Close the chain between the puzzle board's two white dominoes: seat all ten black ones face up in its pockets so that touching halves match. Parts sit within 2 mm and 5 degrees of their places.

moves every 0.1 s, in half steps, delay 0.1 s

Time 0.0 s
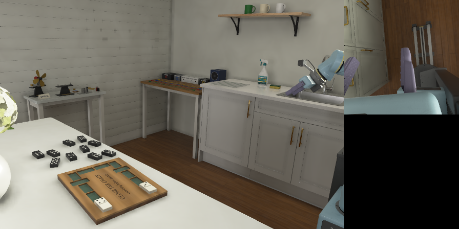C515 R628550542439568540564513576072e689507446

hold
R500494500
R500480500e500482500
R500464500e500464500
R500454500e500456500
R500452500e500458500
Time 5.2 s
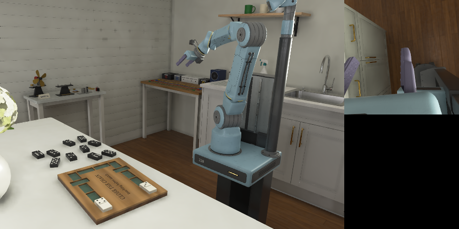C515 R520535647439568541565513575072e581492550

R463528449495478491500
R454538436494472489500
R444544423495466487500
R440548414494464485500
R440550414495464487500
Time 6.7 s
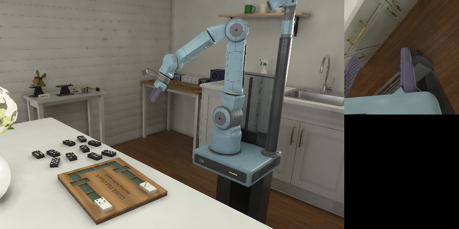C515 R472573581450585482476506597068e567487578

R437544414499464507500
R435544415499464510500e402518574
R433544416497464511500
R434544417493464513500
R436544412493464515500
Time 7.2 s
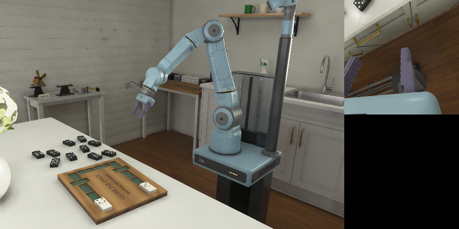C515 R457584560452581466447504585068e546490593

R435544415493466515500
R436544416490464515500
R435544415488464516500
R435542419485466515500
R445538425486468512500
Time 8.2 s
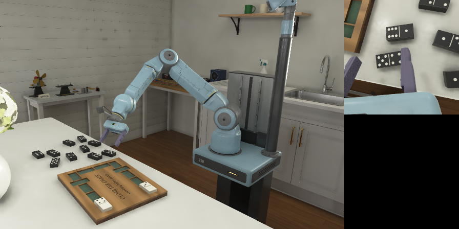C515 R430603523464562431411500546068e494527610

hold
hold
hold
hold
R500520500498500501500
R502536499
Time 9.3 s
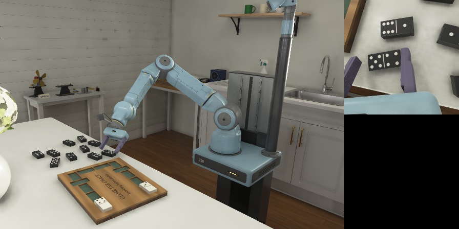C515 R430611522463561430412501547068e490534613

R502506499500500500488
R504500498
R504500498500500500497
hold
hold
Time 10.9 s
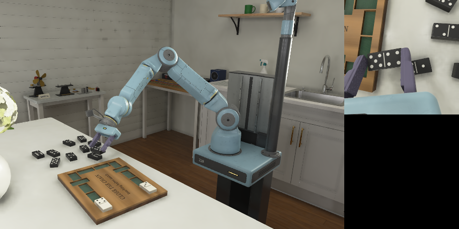C515 R425601502456564437420503560055e493522584

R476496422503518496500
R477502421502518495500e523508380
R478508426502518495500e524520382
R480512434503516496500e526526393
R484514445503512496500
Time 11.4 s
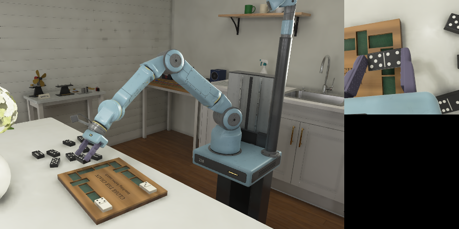C515 R418601480449567447431506573055e499523551

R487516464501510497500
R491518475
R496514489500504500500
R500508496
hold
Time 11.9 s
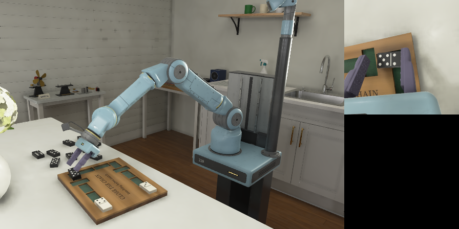C515 R415604470446569451437506578053e502529536

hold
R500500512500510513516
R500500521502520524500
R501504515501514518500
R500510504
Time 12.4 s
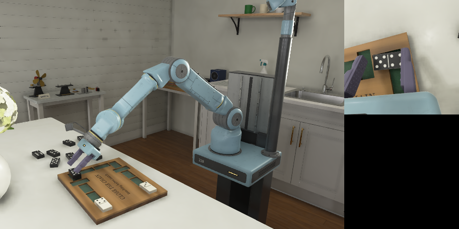C515 R415605473437564456443500582063e504528534

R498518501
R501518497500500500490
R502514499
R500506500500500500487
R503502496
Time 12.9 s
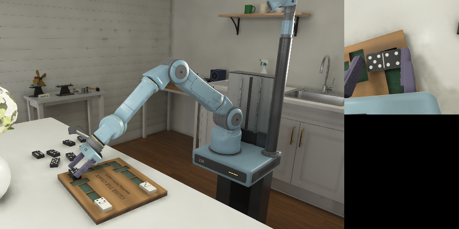C515 R415608473434562457445499583059e503529535

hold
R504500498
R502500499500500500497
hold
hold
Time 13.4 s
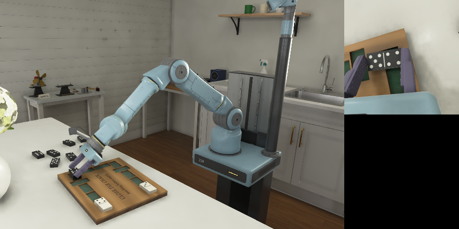C515 R416608472434562457445499583055e503529534

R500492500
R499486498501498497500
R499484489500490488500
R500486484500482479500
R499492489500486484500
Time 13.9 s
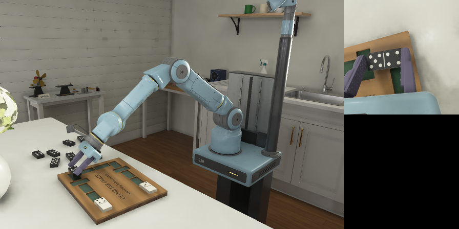C515 R416606471440566454441502580055e504528534

R500496496501494493500
hold
hold
hold
R500504500502500499500
R500508500504498498500
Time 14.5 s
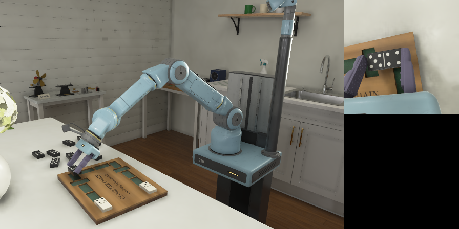C515 R416605470446569452437505578055e503529534

R499514498
R500516500
R501514502
R500510500
R496506500
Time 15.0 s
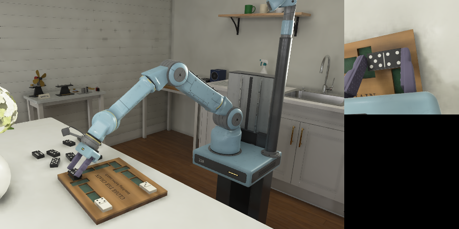C515 R416608470447570452436505577055e502531534

R493502499498500501500
R494504501497500511500
R500504500494500519500
R503506501495500516500
R503506501500500509500
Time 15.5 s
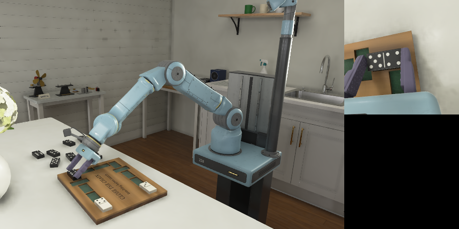C515 R415609470442565450436502577056e499531538

hold
R502506499
R502506499
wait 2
R500502500499500498500
R499500503498498496500
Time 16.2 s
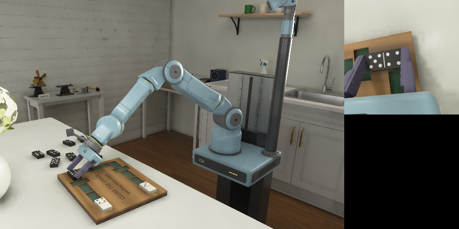C515 R415609470440562450437501577055e498531540

R497498504
R497498504
R498502501504500503500
R499504503507500505500
R500504500508500507500
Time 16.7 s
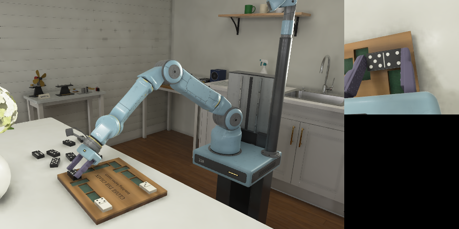C515 R415609470441563449436501577056e497531541

hold
R500500500503502501500
hold
R500500500501500502500
hold
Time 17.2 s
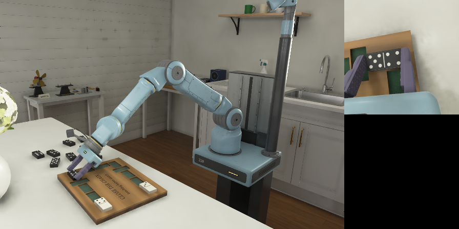C515 R415610470439563453437496577055e500531537

hold
R501500502500502500490
R503500505500502500490
R508500511500506500490
R513500520500510500500
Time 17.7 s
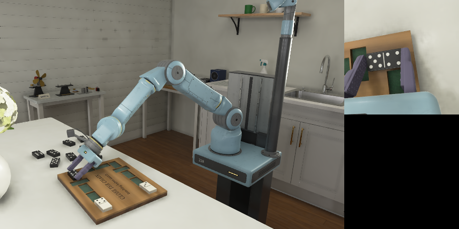C515 R415609470438563453437496578056e499531537

R521500525500514500500
R526500531502518499500
R531502536502522499500
R533504539501522497500
R534504538501520497500e540476481
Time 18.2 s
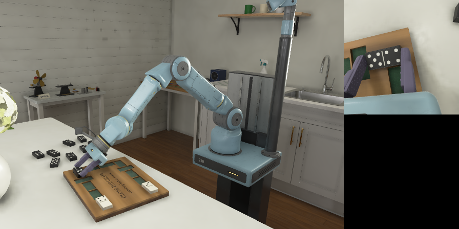C515 R420609477431562462449496586056e505525536

R532506537504520498500e541480475
R528506530504518498500e534486479
R523510526503514496500e527490483
R518510515503508496500e519494485
R512512509503504496510e510498490
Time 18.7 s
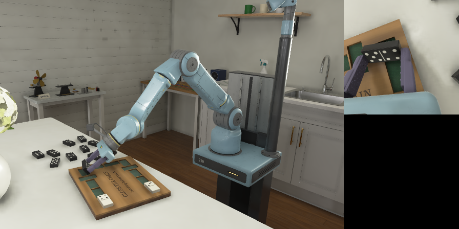C515 R427608484426562473463497593056e513520533

R508510507503502496509e506500494
R507510508e504500495
Re504500495
hold
hold
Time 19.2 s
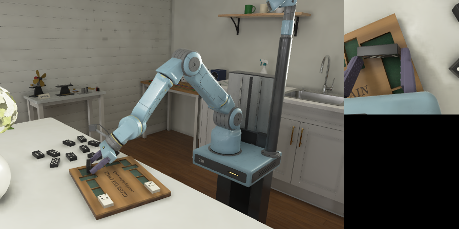C515 R428609486426563475465496594065e515520532

hold
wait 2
R511498503495500498500
R523494505492500498460
R525494504495500498460
R522496495497498499460
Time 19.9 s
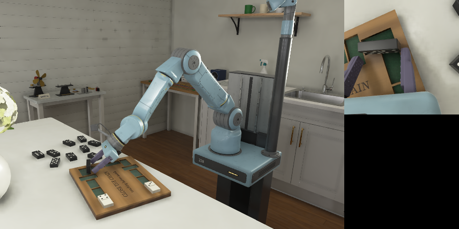C515 R431608487427563473465500594057e515517535

R515496485500498500460
R510494481500500500462
R506496474
R499500478
R494500481
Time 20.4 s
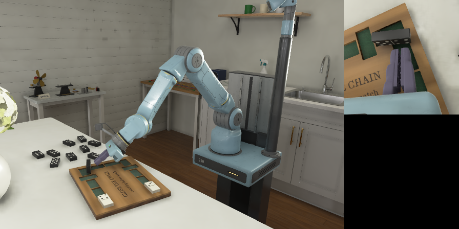C515 R434607483427563472465500594000e517517533

R490500485
R483498489
R483500493
R484500495
R485500497
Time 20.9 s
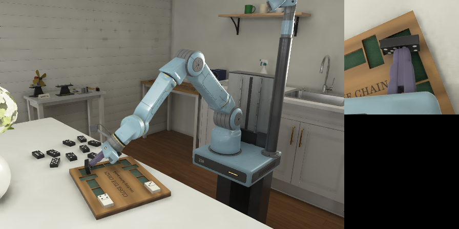C515 R431607479427563472465500594000e517520529

R491498500502498499500
R503498505501496497500
R518500515503488494500
R527502524506480490500
R530506527505478488500
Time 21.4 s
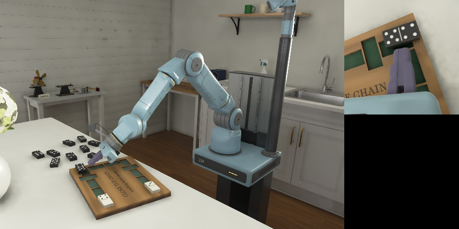C515 R432607481431566469458500591000e515518534

R529508523506480490500
R519508515503486494500
R509504504503492496500
R501502502
hold
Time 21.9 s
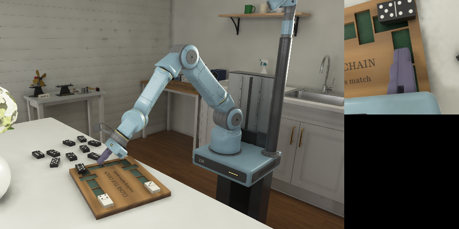C515 R437609485440571463447500585000e513515541

hold
hold
R501506502
R502512504497502499500
R503514505
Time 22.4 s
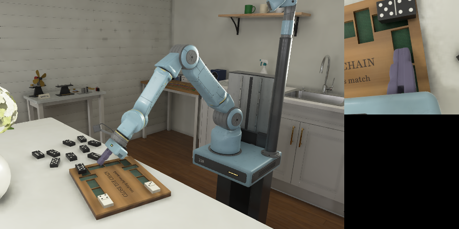C515 R437610485441571463447500585000e512515541

R506510506
R509506504
R510502506
R513500507500502500500
R515500507500504500500
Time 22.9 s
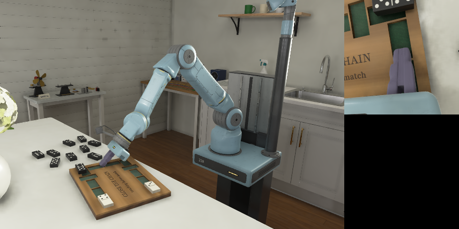C515 R439611486440571463448501585000e510516544

R519502510502506499500
R521502509501506497500
R520502507499506498500
R515502507500504500500
R510502506
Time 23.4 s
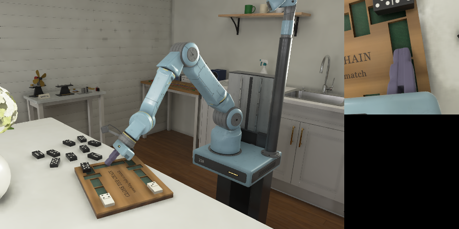C515 R443611488439571465452501588000e513513544

R506504503502502499500
hold
hold
R504490503499500498500
R501476502499500498540
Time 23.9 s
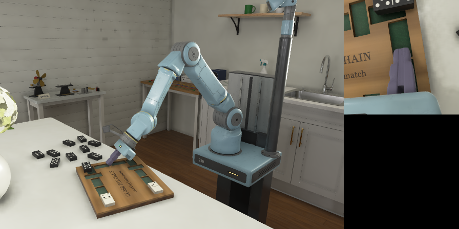C515 R444611489438571467453501588000e514513544

R496468500500500500540
R487470498499502503540
R462464498496504509540
R439458497493504515540
R429470495492504518528
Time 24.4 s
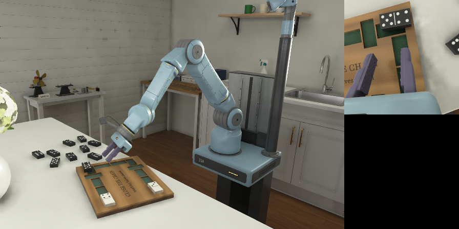C515 R439602489434567466454501589048e518510544

R435486494491504516500
R452502496493504513500e464524506
R470510498496502509500e475520500
R485512497
R493512499
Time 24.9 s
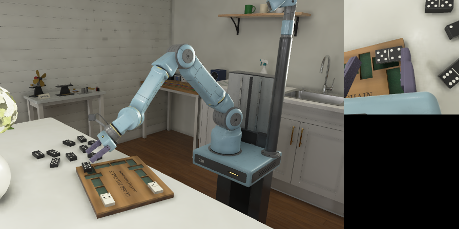C515 R426601488426557465457501590068e509515546

R500504500498500501500
hold
hold
hold
R490516494500502500500
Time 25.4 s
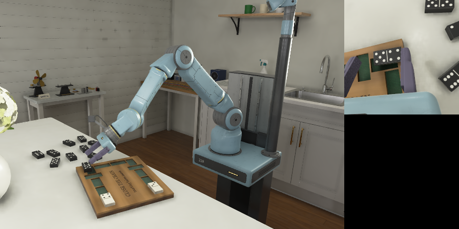C515 R425602488426557464457501590068e508517547

R484532491
R486534492
R495522498501500502491
R500512500
R501506497500500500485
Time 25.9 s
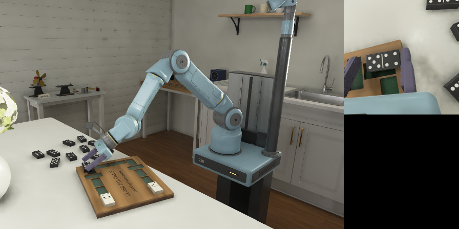C515 R423608487425556465458500591066e504521545

R503502496
hold
R503500496
hold
R500500500
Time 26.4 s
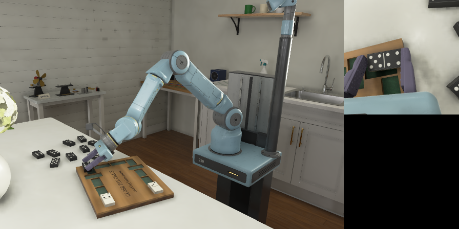C515 R423608486425556465458501591056e504522544

hold
hold
hold
R500484500
R500470500
R502468499
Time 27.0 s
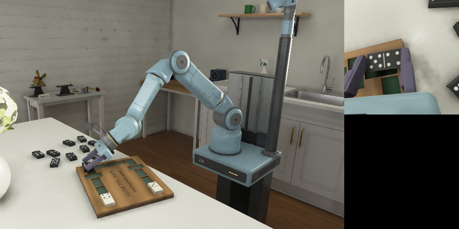C515 R423607486425556465458501591056e504521544

R504476498500498496500
R511484492500494488500
R517488486500492484500
R516502487501494486500
R510518490501496490500
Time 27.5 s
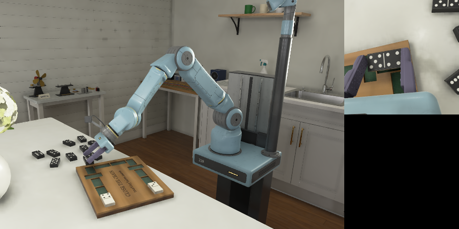C515 R425601484431562462455504589056e509517543

R504520495
R502514499501498497500
R501506502499500498500
R500502500
hold
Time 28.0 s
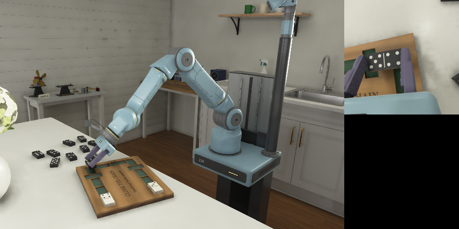C515 R427605483435565461453506588056e508518542

hold
R498504501500498500500
R497510499
R497514499
R502516499
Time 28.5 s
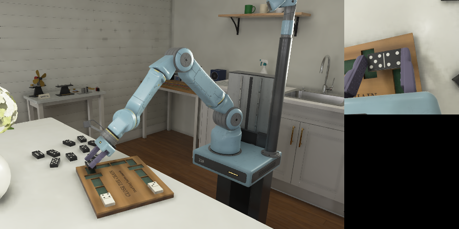C515 R426606483435565461453506588056e507519543

R503516501
R500512500
R496506500
R490502503
R493504504499500510500
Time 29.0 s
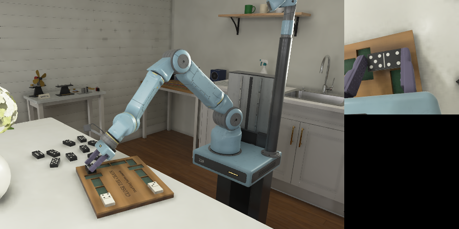C515 R426609483435565461453506588056e505521544

R498504501499500519497
R502504499498500517500
R504502498499500510510
R503502501500500504508
R501500502
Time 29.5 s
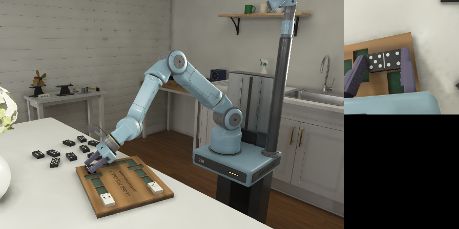C515 R426610483428557460452501588059e501523547

hold
hold
hold
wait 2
R500486500
R498472501500500500505
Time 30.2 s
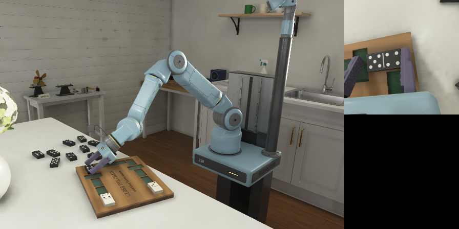C515 R426609483428557460452501588064e501523547

R489468506500502500500
R475470516500506500500
R449474532500512500500
R428478544500518500500
R411488553500524500500
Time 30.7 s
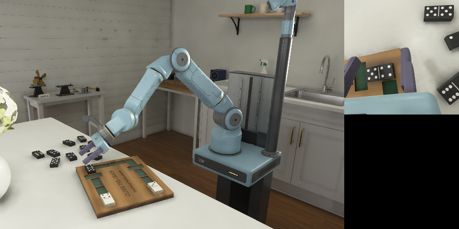C515 R418601488425557465458501591069e504520547

R405498559500526500500
R412508555500522500500
R425518546501518502500
R446522534501514502500
R468522520500508500500
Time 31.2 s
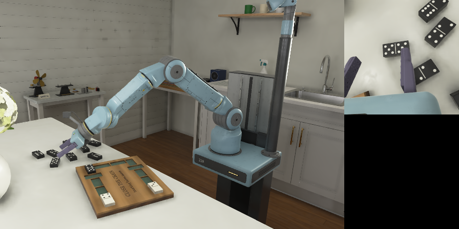C515 R395603502420556480477501597069e500528540

R485516510500504500500
R493510504
hold
R500502500
hold
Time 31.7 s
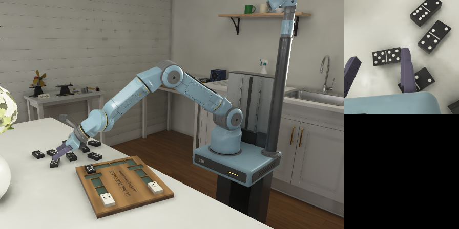C515 R392606504419556483479501598069e498533538

hold
R491516496501500502500
R484530491
R487532493
R496522497501500502490
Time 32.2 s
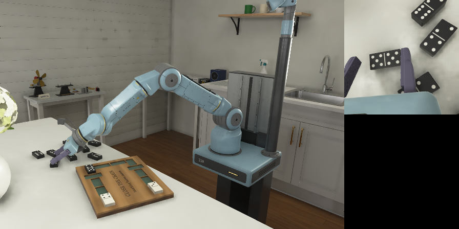C515 R390611503419556483479500598069e495537537

R500510500
R501508497500500500489
R500502496
R500502496500500500497
hold
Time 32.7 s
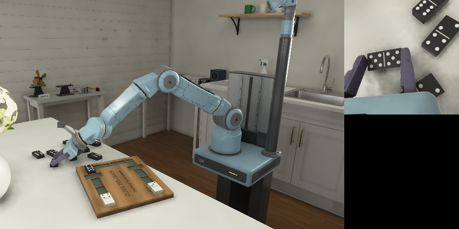C515 R390612502418555483480500598056e494538538

R502502499
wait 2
R500486500
R502470499499498498500
R505458493500492500500
R510464490500486500500
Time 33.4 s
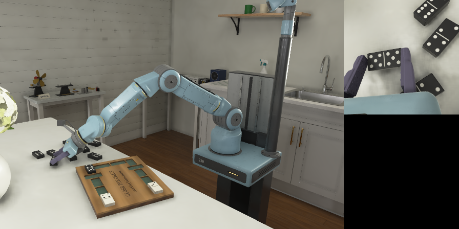C515 R390609502419556482479500598055e496537537

R517480481499476498500
R523490471501466497500
R530490463501456497500
R536486458500450496500
R541482457500446496500
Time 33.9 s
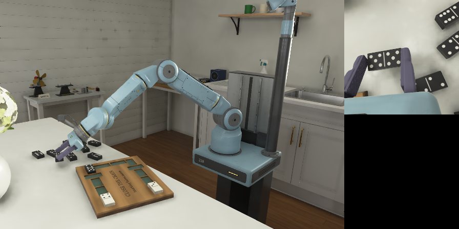C515 R396604495427557463454500589055e492531551

R546486450501440497500
R548488451501436497500
R549492453501434497500e468536542
R551494452503434496500e470542525
R549498455503436496500e474544503
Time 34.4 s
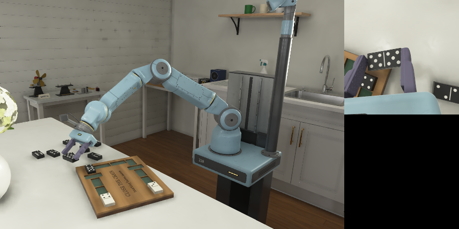C515 R409600482464560429411501546055e483538568

R548500458503440496500e477544483
R547502461503442496500e480548472
R543504463503444496500e483552461
R542506464504448498500e486554453
R539508467504452498500
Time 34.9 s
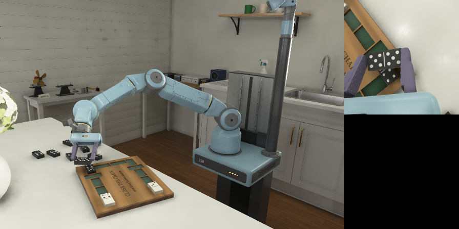C515 R421600472504562422400503498055e479548563

R537510471504454498500
R531512474502460499500
R525512479502468499500
R518512488502478499500
R511510492502488499500
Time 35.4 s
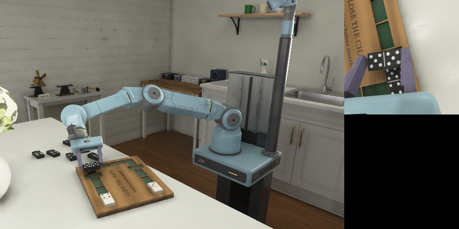C515 R430603464534564431409504459055e478563548

R506508494500492500500
R503506496
R500504500
hold
hold
